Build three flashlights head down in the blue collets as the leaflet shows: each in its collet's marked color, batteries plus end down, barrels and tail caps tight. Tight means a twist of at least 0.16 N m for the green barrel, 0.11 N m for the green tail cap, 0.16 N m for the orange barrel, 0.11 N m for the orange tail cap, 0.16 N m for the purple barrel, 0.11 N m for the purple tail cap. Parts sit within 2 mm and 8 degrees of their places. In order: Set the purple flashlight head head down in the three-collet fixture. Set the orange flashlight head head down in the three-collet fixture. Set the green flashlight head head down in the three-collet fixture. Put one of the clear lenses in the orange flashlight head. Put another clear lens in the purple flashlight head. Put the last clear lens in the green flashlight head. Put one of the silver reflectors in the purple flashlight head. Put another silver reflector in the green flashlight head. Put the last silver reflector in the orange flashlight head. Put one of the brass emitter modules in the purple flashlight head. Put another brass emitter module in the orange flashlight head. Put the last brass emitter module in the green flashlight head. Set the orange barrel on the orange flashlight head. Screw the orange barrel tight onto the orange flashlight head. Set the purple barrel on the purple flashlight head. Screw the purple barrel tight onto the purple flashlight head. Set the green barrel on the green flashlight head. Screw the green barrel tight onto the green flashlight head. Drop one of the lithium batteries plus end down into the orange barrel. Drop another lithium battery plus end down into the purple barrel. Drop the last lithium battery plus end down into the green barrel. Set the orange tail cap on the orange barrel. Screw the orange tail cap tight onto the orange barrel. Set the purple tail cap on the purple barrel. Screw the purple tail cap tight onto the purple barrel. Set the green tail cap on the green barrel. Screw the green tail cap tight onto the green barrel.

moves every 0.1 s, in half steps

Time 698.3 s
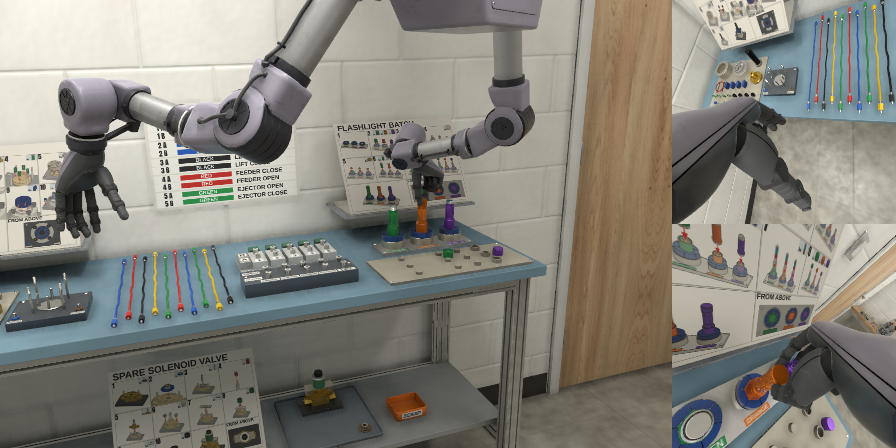C516 R559596646499600500564500577013t514527624i522565625m505545563r488542556l472539551e595531564 L388563487532593481578463449096t515512623i526395624m505394625r484394622l460398603e465518450

hold
R500500500
Rt504511498i499489497r500501500l500501500
Rt504521493i498480492m500500501r500500501l500500501
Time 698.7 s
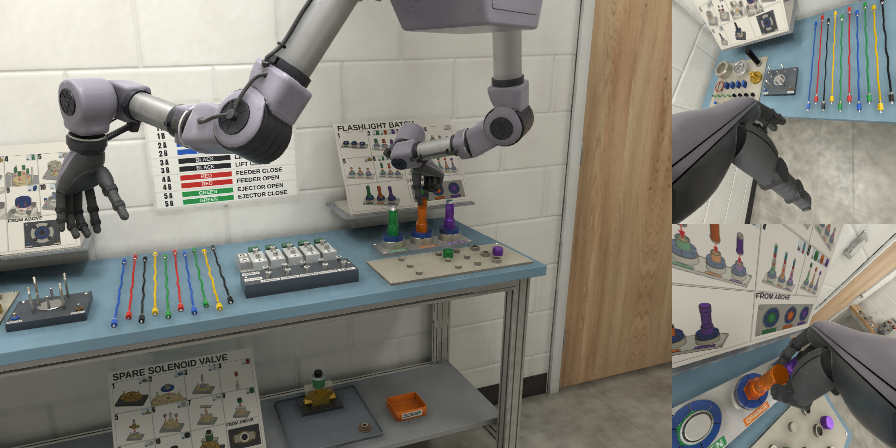C516 R560596646500600500564500577013t515527624i522565625m505545563r488543556l472540551e595531564 L388563487532593481578463449096t515512623i526395624m505394625r484394622l460398603e465518450

R500500500500502500500t506533487i498469485l500500501
R500500500500508500500t505534486i497468484
R500500500500514500500t506534486i497467484r500500499l500501499
R499500499500518500500m500500499
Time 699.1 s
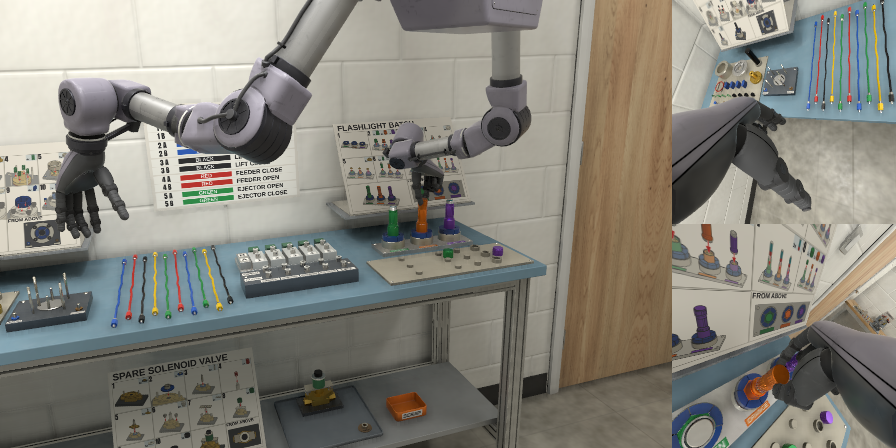C516 R560596646500600500569500572011t512528624i522564625m505545563r488542556l472540551e594532565 L388563487532593481578463449096t515512623i526395624m505394625r484394622l460398603e465518450

R499500499500524500500t508534486r500501499
R500500497499528499500t509535485
R499500499499528499500
R499502499500528500500
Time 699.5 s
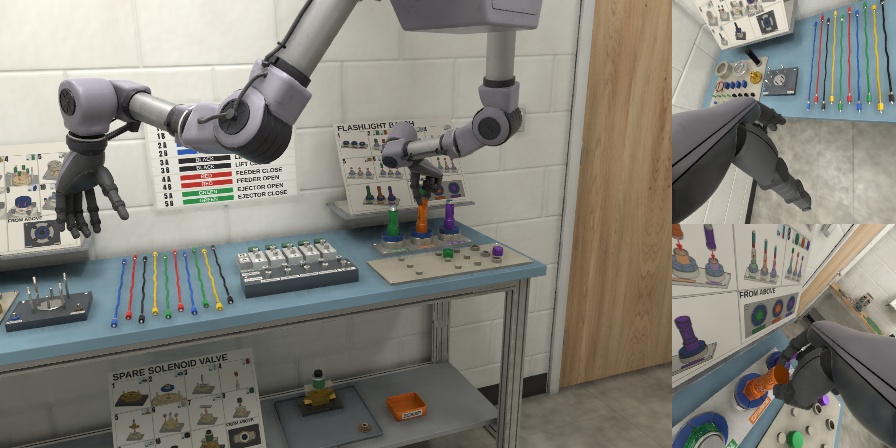C516 R559596646500600500581500558011t512528624i522564625m505545563r488543556l472541551e589532567 L388563487532593481578463449096t515512623i526395624m505394625r484394622l460398603e465518450

R500500500500528500500
R500500500500528500500t510534486
R500500500499528499500
R499500499499528499500
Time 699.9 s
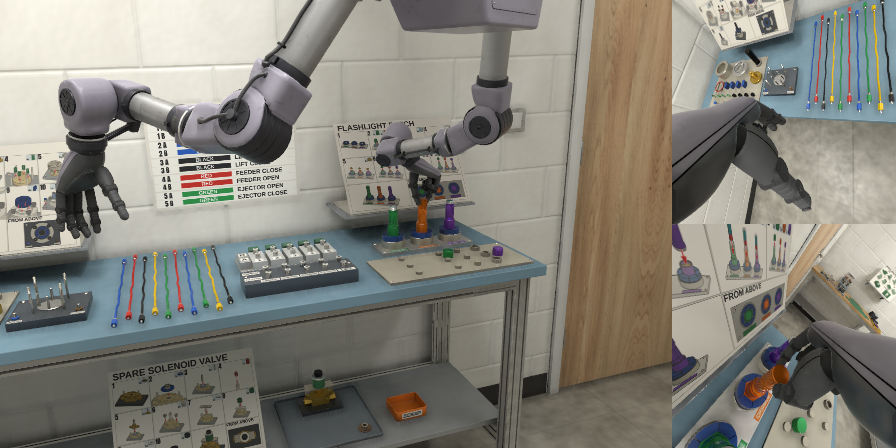C516 R559596646500600500591500541011t512528624i522564625m505545563r488543556l472541551e584531570 L388563487532593481578463449096t515512623i526395624m505394625r484394622l460398603e465518450

R499500499500528500500
R499500499500528500500
R500500500500528500500t510535485
R500500500499522499500
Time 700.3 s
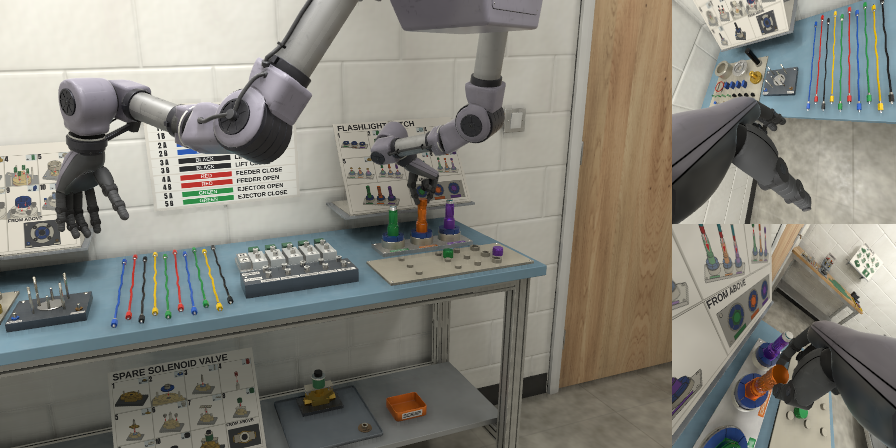C516 R559596645500600500597500525011t512528624i522564625m505545563r488543556l472541551e580531574 L388563487532593481578463449096t515512623i526395624m505394625r484394622l460398603e465518450

R500500500500516500500
R500500500500512500500
R499500499500510500500
R499500499500510500500t512535485
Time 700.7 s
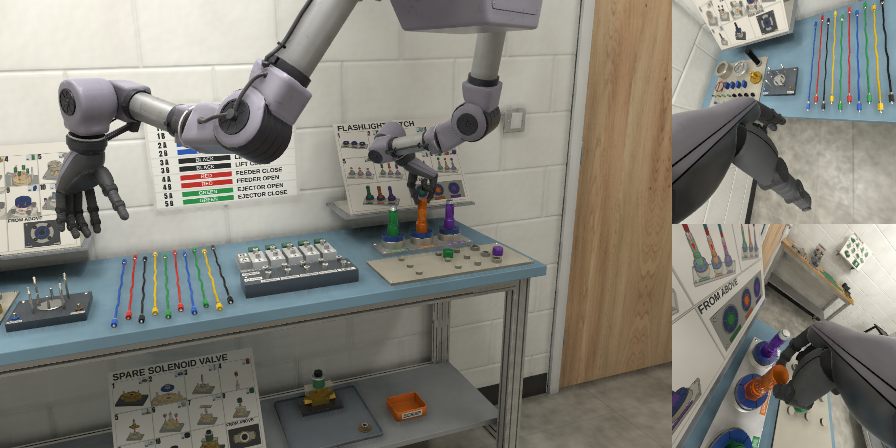C516 R559596645500600501599500515011t512528624i522564625m505545563r488543556l472541551e579530575 L388563487532593481578463449096t515512623i526395624m505394625r484394622l460398603e465518450

R499500499500510500500
R500500500500510500500
R500500500500510500500
R500500500499510501500
